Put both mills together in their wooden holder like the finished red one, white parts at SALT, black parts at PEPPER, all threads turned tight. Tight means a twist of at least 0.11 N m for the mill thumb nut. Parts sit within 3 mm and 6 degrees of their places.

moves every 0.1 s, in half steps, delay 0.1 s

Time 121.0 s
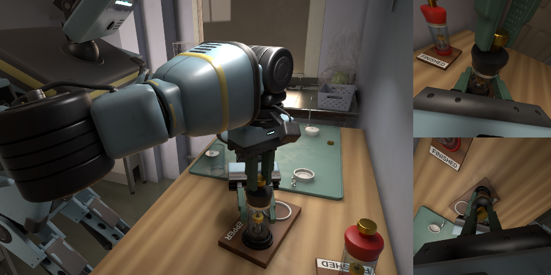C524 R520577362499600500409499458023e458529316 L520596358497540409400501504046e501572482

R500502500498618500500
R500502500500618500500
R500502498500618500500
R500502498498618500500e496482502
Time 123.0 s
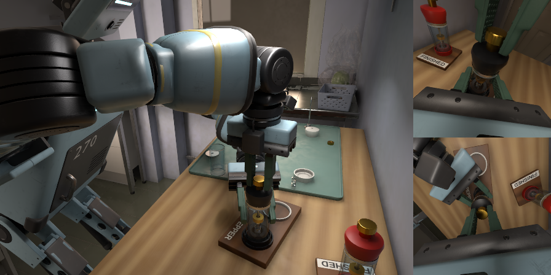C524 R520577362500600499584500446023e456516319 L520596358497541409400501504046e501572482

hold
R500498500500450502512
R500496500500402502500e504510498
R502496500500382500500
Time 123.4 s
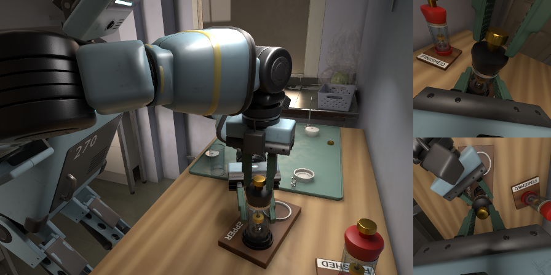C524 R520577362500600500595500468035e456516319 L520596358497541409400501504046e501572482

R500498500500382500500
R500500500500382502500
R500500500500382500500
R500500500502382500500e502512496
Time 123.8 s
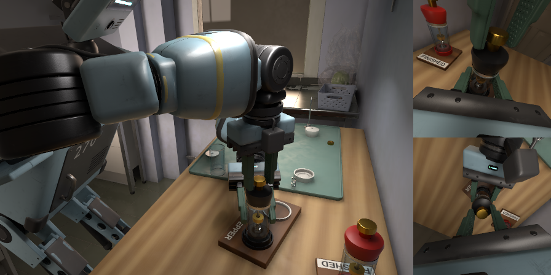C524 R520576362499600500585501552035e457520318 L520596358497541409400501504046e501572482

R500500500500382500500
R500500500500382500500
R500500500500380500500
R500500500500380500500
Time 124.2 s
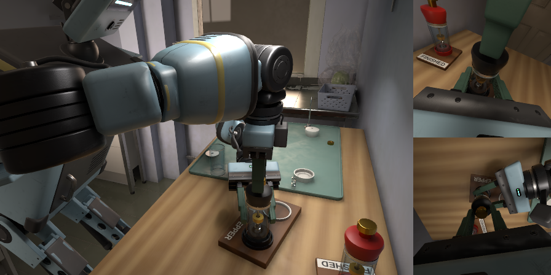C524 R520576362499600500515500599035e457523317 L520595358497541409400501504046e501572482

R500500500500382500500e502510498
R500500500500382500500
R500500500500382500500
R500500500500382500500e502510498
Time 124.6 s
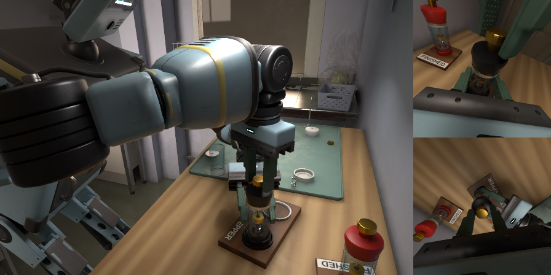C524 R520576362500600500433500574035e458526316 L520596358497541409400501504046e501572482

R500502500500382502500
R500500500500382502500
R500500500500382500500
R500500500502382500500e500506498
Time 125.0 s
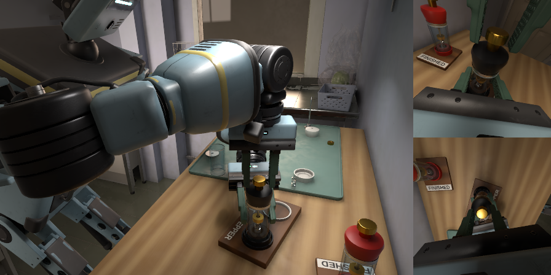C524 R520576362499600500400499496035e458528316 L520596358497541409400501504046e501572482

R500500500500382500500
R500498500500382500500
R500500500500382500500
R500502498500382502500e502508500
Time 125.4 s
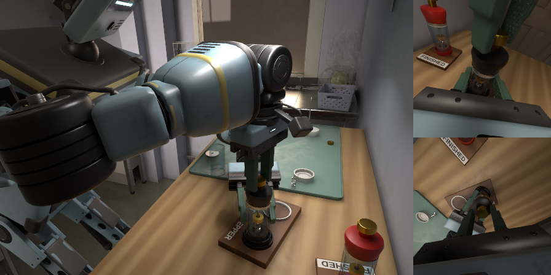C524 R520576362500600500439500421035e459530316 L520595358497541409400501504046e501572483

R500502500500382502500
R500500500500382500500
R500500500500390500500
R500500500500430500500
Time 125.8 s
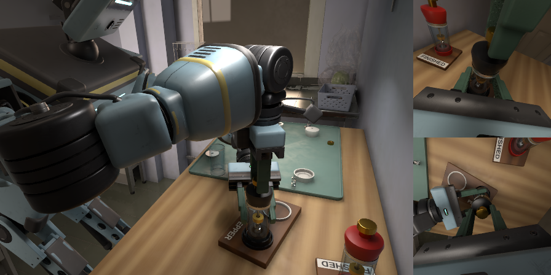C524 R520576362500600500521500402035e459533315 L520596358497540409400501504046e501572482

R500500500500474500500
hold
R500500500500500500500
R500500500
R500500500500508500481e498492500
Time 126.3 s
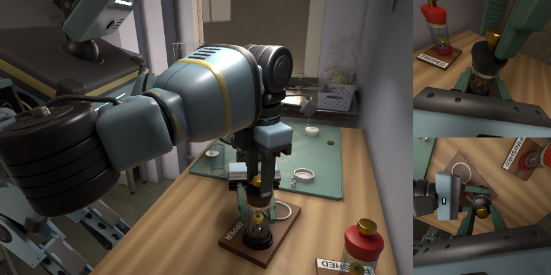C524 R520576362499600500541500409035e459533315 L520596358497541409400501504046e501572482

R500502500500546500500e498490500
R500506500500586500500
R500506500500606500500
R500506500500610500500
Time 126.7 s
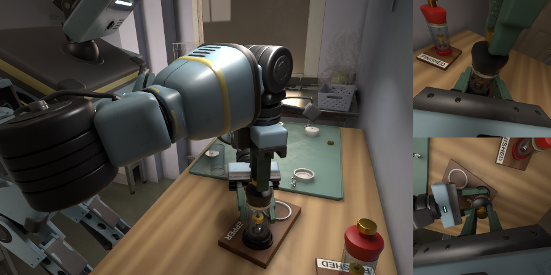C524 R520576362500600500510500401023e459532315 L520596358497541409400501504046e501572482

R500506500500612500491e498490500
R500506500500612500500
R500506500500610500500
R500506500500610500500
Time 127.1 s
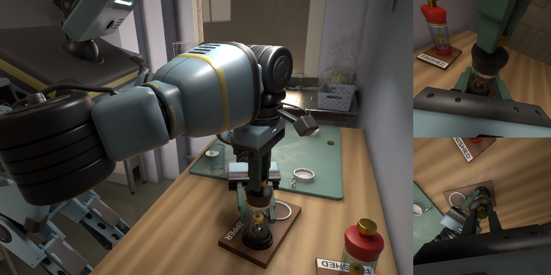C524 R520576362500600500434500425023e459530316 L520596358497541409400501504046e501572482

R500506500500612500500
R500506500500612500500e498492500
R500506500500610500500
R500506500500610500500
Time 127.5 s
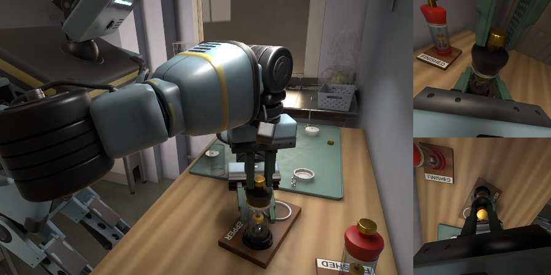C524 R520576362500600500400500497023e458529316 L520596358497541409400501504046e501572482

R500506500500612500500e498488502
R500506500500612500500
R500506500498610500500
R500506500498610500500
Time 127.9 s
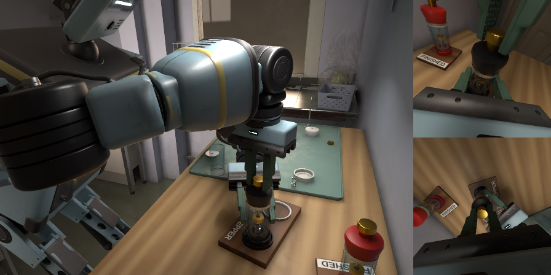C524 R520576362500600500430500571023e458526316 L520596358497540409400501504046e501572483

R500506500500612500500
R500506500500612500500e498488502
R500506500500610500500
R500506502498610500500
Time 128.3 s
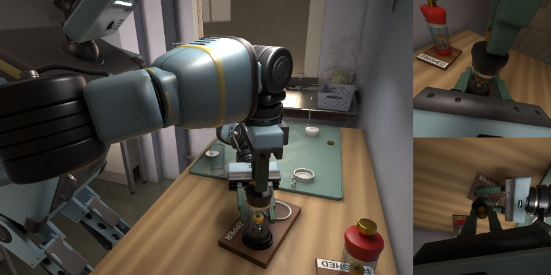C524 R520576362500600500504500600023e457524316 L520596358497541409400501504046e501572482

R500506500498612500500e499484506
R500506500500612500500
R500506500500612500500
R500506500500604500500
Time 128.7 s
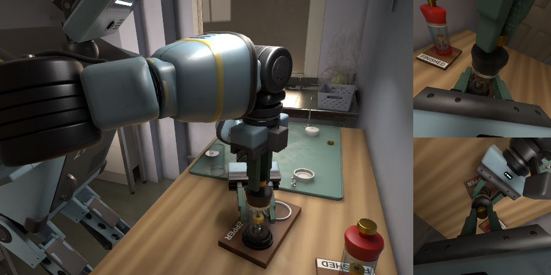C524 R520576362500600500576500565023e457521317 L520596358496541409400501504046e501572482

R500506500500566502500
hold
R500506500500506500500
hold
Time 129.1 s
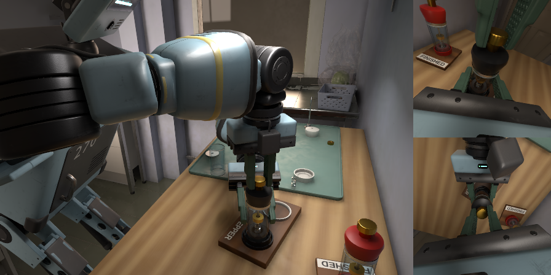C524 R520577362500600500598500522023e457520317 L520596358496541409400501504046e501572482

hold
R500500500
hold
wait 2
R500500500500500500516 L502500500500498500530
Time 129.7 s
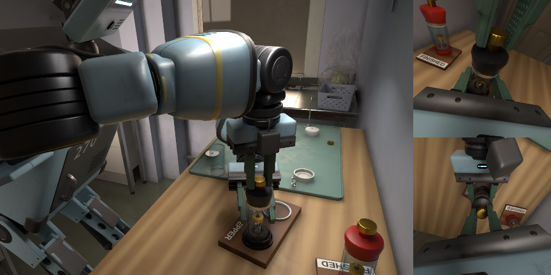C524 R520576362500600500598500521023e456520317 L520596358496541409400501504046e501572482

hold
L500502500500500500500
hold
L500500502
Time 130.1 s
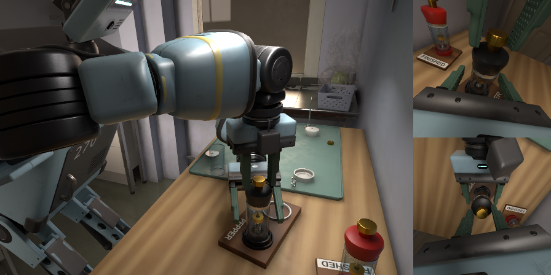C524 R520576362500600500598500521039e456520317 L520595358497540409400501504076e501572482

R500492500 L501496510
R500478500 L501490524
R500456502 L503480542
R500440502500498502500 L502470556
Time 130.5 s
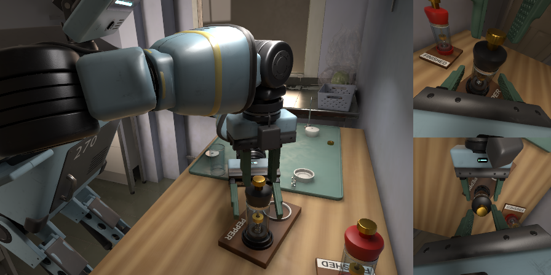C524 R520573362500600500598500521039e456519318 L520594361497540409400501504076e502572485

R496446498500478500500 L503464548
R489464495500450500500 L505462528502498500500
R485480490500426500500 L518474522508484501500
R483488488500412500500 L536490532514468500500e507456529
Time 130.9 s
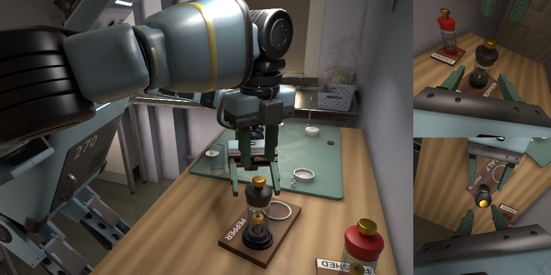C524 R519563362500600500589500545039e455516318 L522586370499541409400501502076e503567494

R481494490500408500500 L547498547516458502500e501486528
R483498492500410500500 L556506556519448506500e496510523
R485498492500412500500 L567510563523442508500e496510519
R483498490500404500500 L574512572525434509500e499498508
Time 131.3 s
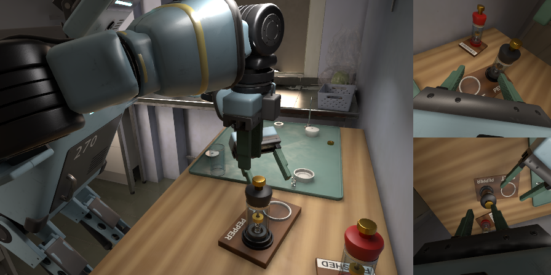C524 R515562359500600500542500591039e453518314 L532587381527553420405500469076e503563500

R479498488500394500500 L579516582526426513500e502488500
R479500488500390500500 L578518588524424520500e507468489
R481500488500390500500 L576522588521424524500e508466481
R479498488500390502500 L574524589519424524500
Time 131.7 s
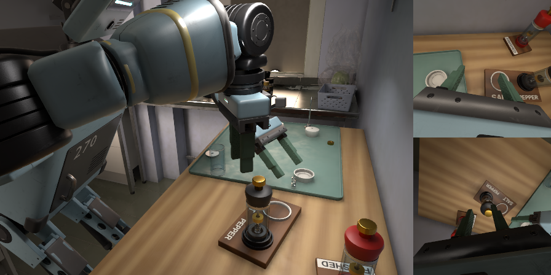C524 R511562357500600500467500594039e450520310 L549590399554570453434499425076e504560500

R479500488500388502500e486510483 L568528589517424526500
R479500488500388500500 L559528580511430527500
R479500488500390500500 L549530565507442523500
R479500488500390500500 L531530543504462516500
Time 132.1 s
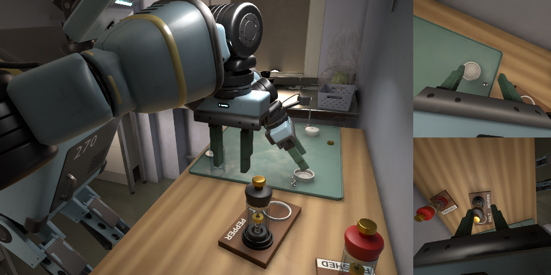C524 R506561354500600500408500539039e448523307 L562595417555583489482499402076e505557495

R479502488500388500500 L514524521501482508500
R479500488500388500500e486512485 L505514508500494504500
R479500488500388502500e487508487
R479500488500388502500e484510486
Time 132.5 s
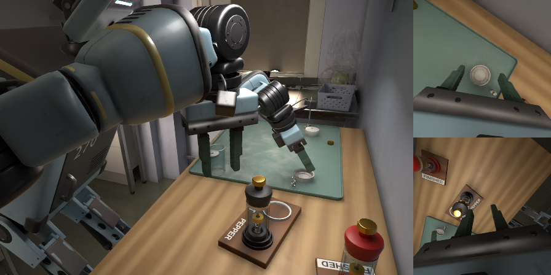C524 R502562351500600500409500459039e445527303 L565600421550586497495499400076e505558492

R479502488500390500500e487510487
R481500488500390500500e480500486
R479500488500388500500e481496488 L500502500
R479500488500388502500e483504488
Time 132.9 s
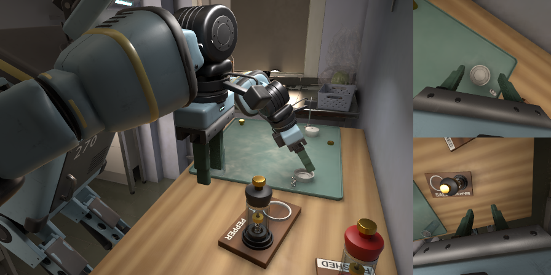C524 R497562349500600500468500405039e441528300 L565599421550586497495499400076e505558492

R479500488500392502500e485510488
R483500492500410500500e489508491
R487500493500432500500
R494502497500462502500
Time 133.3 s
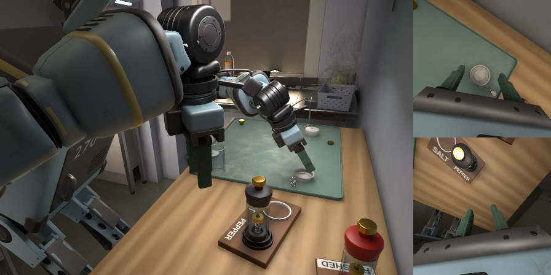C524 R493562347500600500539500408039e438529298 L565600421550586497495499400076e505558492

R498500498500486500500
hold
R500500500
hold
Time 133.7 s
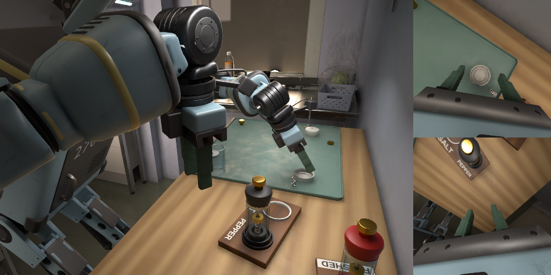C524 R492562346500600500549500413039e437530297 L565600421550586497495499400076e505558492

L500508500
L500518500
L500530500
L500536498
L500534498
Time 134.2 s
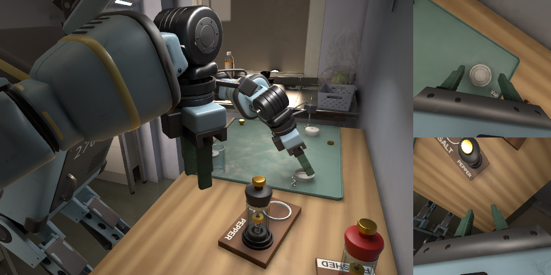C524 R492562346500600500549500413039e437530297 L565603421550586497495500400076e504560492

L500524500
L500510500
hold
hold
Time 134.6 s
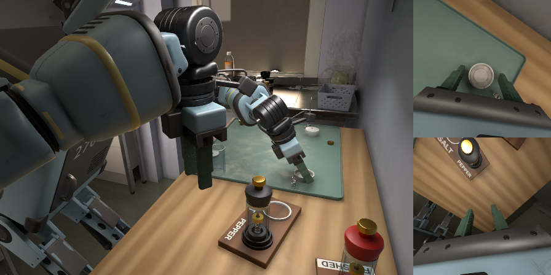C524 R492562346500600500549500413039e437530297 L566608421550586497495500400076e504562492

L500500500500500500475
hold
hold
hold
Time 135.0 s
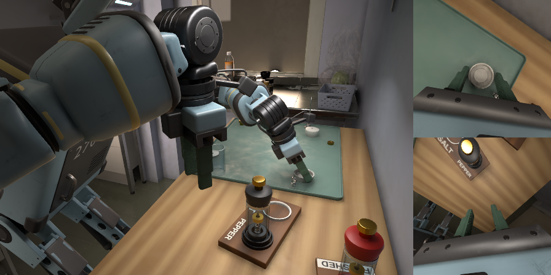C524 R492562346500600500549500413039e437530297 L566608421550586497495500400055e504562492

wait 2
L500494500500500500495
L500482500
L500468500
L500452500
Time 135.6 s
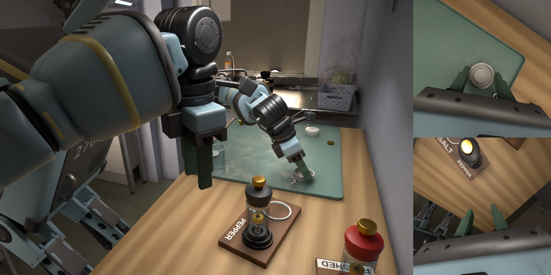C524 R492562346500600500549500413039e437530297 L565607421550586497495499400055e504562492

L494448497
L484456484500506500500
L466468463500514500500
L443480442500524500500
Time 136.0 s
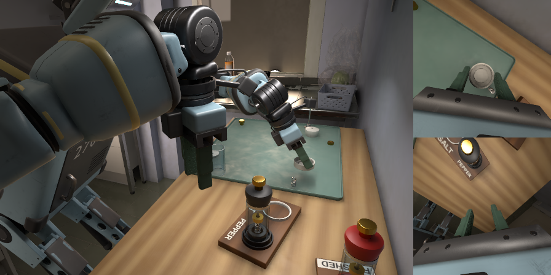C524 R492562346500600500549500413039e437530297 L564597419550586496493499400055e505557492

L428488425500530500500
L419494416500534500500
L414500413500536500500e498498464
L414506415500536500500
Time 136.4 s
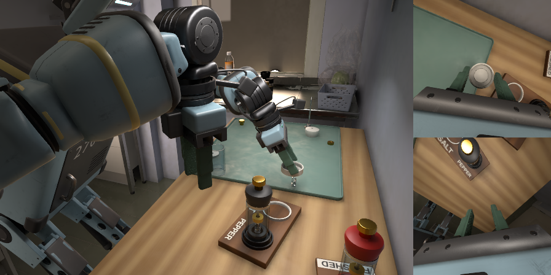C524 R492562346500600500549500413039e437530297 L550594404549586486473500404055e505557487

L423510424500532500500
L437516436500526500500
L455520455500518500500
L475520475500510500500
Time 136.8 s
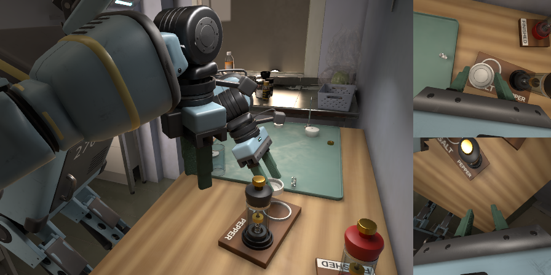C524 R492562346500600500549500413039e437530297 L533596388544586475451500413055e504558478

L491516491
L498508498
hold
L500500500500502500500
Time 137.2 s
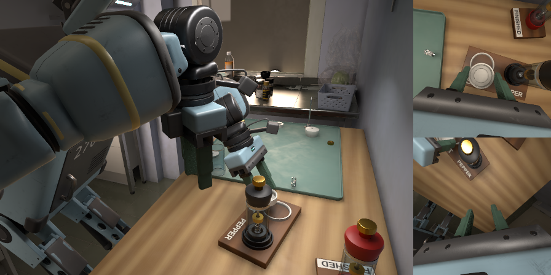C524 R492562346500600500549500413039e437530297 L530599384543586473447500415055e503559476

hold
hold
L508502495
L517504490
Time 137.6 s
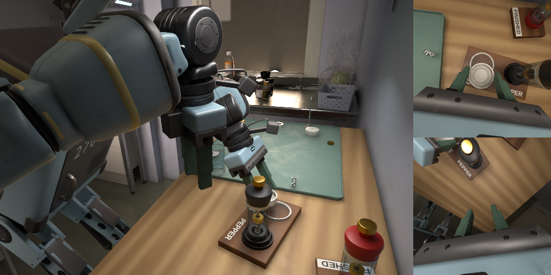C524 R492562346500600500549500413039e437530297 L530599384543586473446500416055e503559476

L526508483
L530512481
L523518485
L511522493
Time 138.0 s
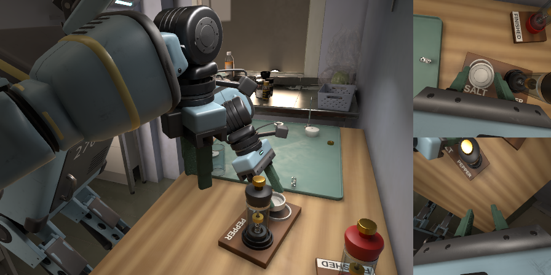C524 R492562346500600500549500413039e437530297 L535601381543586473446500416055e503560473

L504520500
L500516502
hold
L500502500
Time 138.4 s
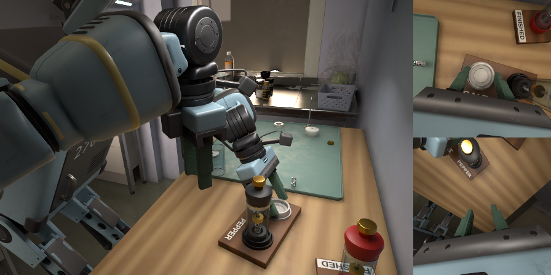C524 R492562346500600500549500413039e437530297 L537605380543586473446500416055e502562472

hold
L500500500
L500500500500500500516
hold
hold
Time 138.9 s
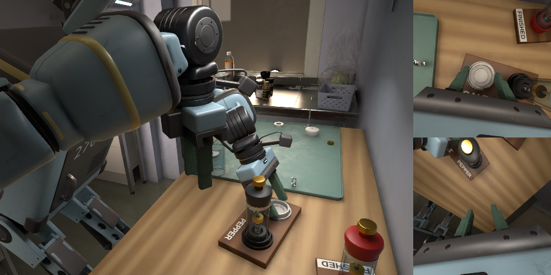C524 R492562346500600500549500413039e437530297 L537605380543586473446500416064e502562472

hold
L500498500
L498488500
L492474505
L474460519
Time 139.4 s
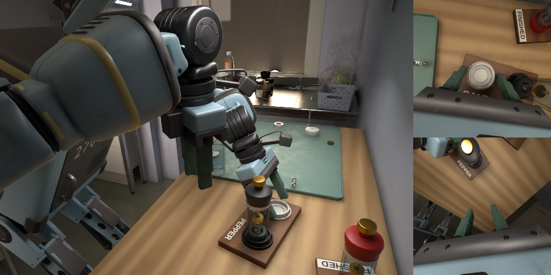C524 R492562346500600500549500413039e437530297 L536604380543586473446500416071e502562472

L455450529
L457446527
L470450521
L490462523500498502500
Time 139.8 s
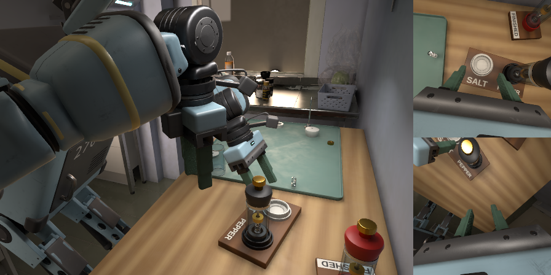C524 R492562346500600500549500413039e437530297 L529594385543586473446500416071e504557477

L511470531500494502500
L532474555500492500500
L547476579500488500500e507482568
L557478596500486500500
